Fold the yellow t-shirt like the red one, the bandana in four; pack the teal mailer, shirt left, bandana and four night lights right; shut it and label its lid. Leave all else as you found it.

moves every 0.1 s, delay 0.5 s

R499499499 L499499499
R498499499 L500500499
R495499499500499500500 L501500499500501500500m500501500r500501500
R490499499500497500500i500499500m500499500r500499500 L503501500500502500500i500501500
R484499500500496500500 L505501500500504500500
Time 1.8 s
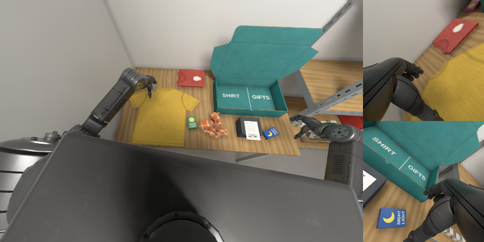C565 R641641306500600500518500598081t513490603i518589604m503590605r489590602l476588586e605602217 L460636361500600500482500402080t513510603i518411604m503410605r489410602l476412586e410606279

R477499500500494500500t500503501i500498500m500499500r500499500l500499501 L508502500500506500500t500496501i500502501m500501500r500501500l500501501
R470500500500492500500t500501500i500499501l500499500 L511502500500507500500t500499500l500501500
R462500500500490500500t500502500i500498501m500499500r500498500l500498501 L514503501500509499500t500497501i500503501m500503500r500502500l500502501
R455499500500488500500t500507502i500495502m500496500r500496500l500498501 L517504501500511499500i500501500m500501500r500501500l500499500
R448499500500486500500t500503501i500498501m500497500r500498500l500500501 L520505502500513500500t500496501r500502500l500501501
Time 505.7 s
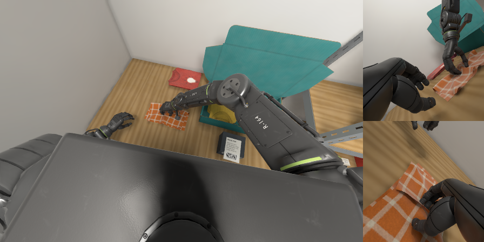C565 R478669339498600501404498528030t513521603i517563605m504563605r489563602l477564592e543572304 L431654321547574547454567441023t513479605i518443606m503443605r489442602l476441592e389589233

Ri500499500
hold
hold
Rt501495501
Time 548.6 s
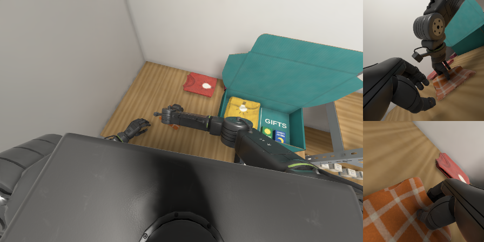C565 R491670340501600502531498595000t514538600i517551604m503550603r489551603l477552592e549601287 L454654311549574546452567443023t513479605i518443606m503443605r489442602l476441592e395593226

Rm500494498r500498500l500499500
Ri499487496
R500501498
Rt502515493l500499500
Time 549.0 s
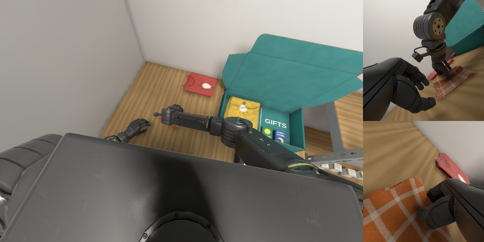C565 R491670340501600502532497595000t514538601i517551604m503550604r489548603l477549592e549601287 L454654311549574546452567443023t513479605i518443606m503443605r489442602l476441592e395593226

R501502498m500494498
Rr500499500
Ri500487495l500499500
Rt502516492i500486495
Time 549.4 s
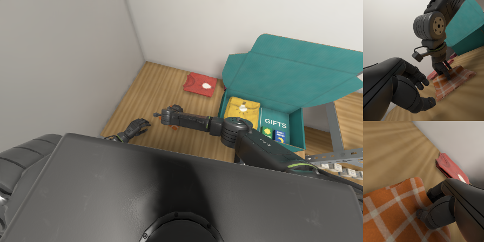C565 R491669339501600503531497595000t514538601i517551604m504549604r489547602l477548592e549601286 L454654311549574546452567443023t513479605i518443606m503443605r489442602l476441592e395593226

Rr500499500
hold
Rm500493497
hold
R501499499500500500500
hold
R501498498500499500500
R501495497501498500500r500499499
R500490496502497499500l500499500e506502498
R500487496503497499500e506503497
R499485496504497499500
R497484496504497500500e505489511
R498485496504497499500e504473525
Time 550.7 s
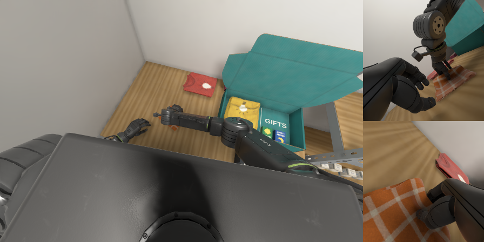C565 R491669339501600503531497595000t513538601i516550605m503549604r489546603l477547592e550601286 L454654311549574546452567443023t513479605i518443606m503443605r489442602l476441592e395593226

R501489498e502467529
R503492499502498499500e500472523
Re500483513
hold
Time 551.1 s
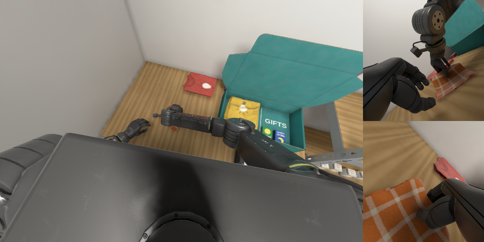C565 R491666338502600505528494596000t513538601i516550605m503548604r489545602l477546592e552602286 L454654311549574546452567443023t513479605i518443606m503443605r489442602l476441592e395593226

R501498498
hold
hold
hold
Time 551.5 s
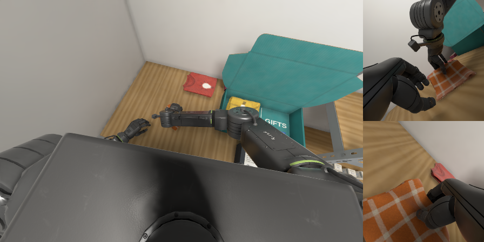C565 R490662337502600510525490596000t513538601i516550605m503548604r489545602l477546592e553594293 L454654311549574546452567443023t513479605i518443606m503443605r489442602l476441592e395593225

R501498499e498496503
R500496498e498491506
R500492496501499500500e497482512
R501488495502498499500e496474516
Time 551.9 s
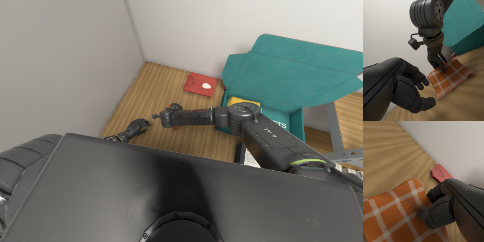C565 R490661337502599510524490596000t513538601i516550605m503548604r489545602l477546592e553592295 L454654311549574546452567443023t513479605i518443606m503443605r489442602l476441592e395593226

R502484494503497499500e495466520
R503482494503497499500e493462520
R503480493503497499500e492461518
R504479493503497499500e491461516
R504479493503497499500e491463513
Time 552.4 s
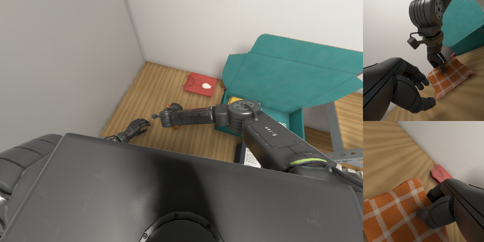C565 R490660337502599510524490597000t513538601i516550605m503548604r489545602l477546592e553589296 L454654311549574546452567443023t513479605i518443606m503443605r489442602l476441592e395593226

R504479493502497499500e492465511
R505479493502497499500e493467509
R506479492502497499500e495470507
R507479492503496499500e497469506
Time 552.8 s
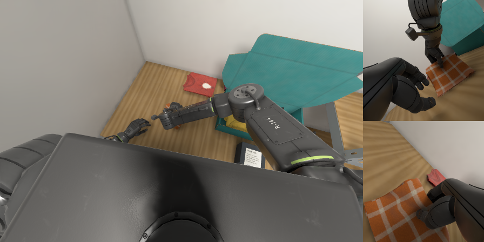C565 R491655335502599514521486597000t513538601i516550605m503548604r489545602l477546592e551578303 L454654311549574546452567443023t513479605i518443606m503443605r489442602l476441592e395593225

R507480493e497470505
R506482494502497499500e496476503
R505484494502497499500e496479502
R504488495e497485501
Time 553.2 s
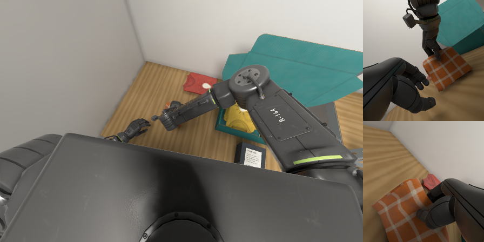C565 R492648333503598518517482597000t513538601i516550605m503548604r489545602l477546592e549565307 L454654311549574546452567443023t513479605i518443606m503443605r489442602l476441592e395593225

R504492497e500489501
hold
hold
hold
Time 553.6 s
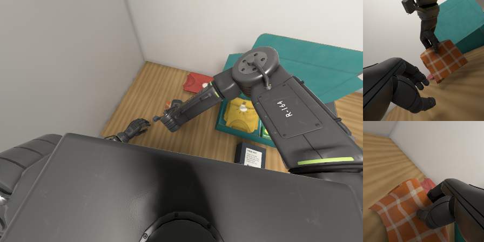C565 R494641332503598521513479597000t514538601i516550605m503548604r489545602l477546592e548555309 L454654311549574546452567443023t513479605i518443606m503443605r489442602l476441592e395593225

hold
hold
hold
hold
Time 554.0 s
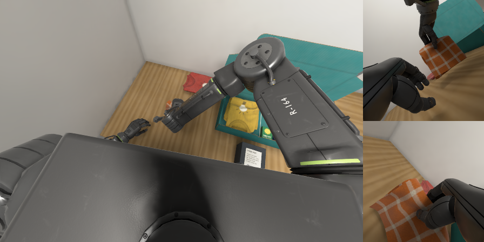C565 R495638331503598522511478597000t514538601i516550605m503548604r489545602l477546592e548551309 L454654311549574546452567443023t513479605i518443606m503443605r489442602l476441592e395593225

hold
hold
hold
hold
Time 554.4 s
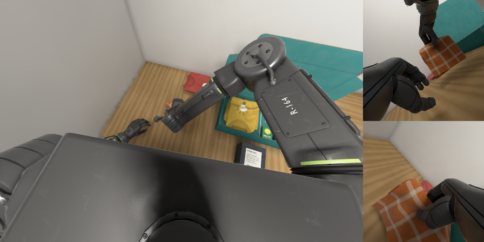C565 R495638331503598522511478597000t514538601i516550605m503548604r489545602l477546592e548551309 L454654311549574546452567443023t513479605i518443606m503443605r489442602l476441592e395593225

hold
hold
hold
hold
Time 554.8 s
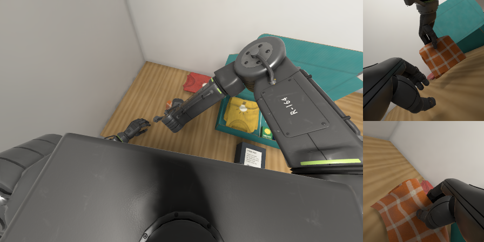C565 R495638331503598522511478597000t514538601i516550605m503548604r489545602l477546592e548551309 L454654311549574546452567443023t513479605i518443606m503443605r489442602l476441592e395593225

R502499498
R504498498
R507496499
R510494499501499500500
R514491499
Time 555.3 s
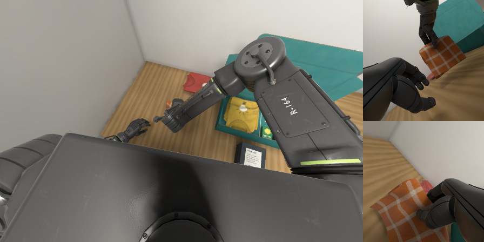C565 R495638331503598522511478597000t514538601i516550605m503548604r489545602l477546592e548551309 L454654311549574546452567443023t513479605i518443606m503443605r489442602l476441592e395593225

R517489499
R521487499500499500500
R525486499500498500500
R529484498
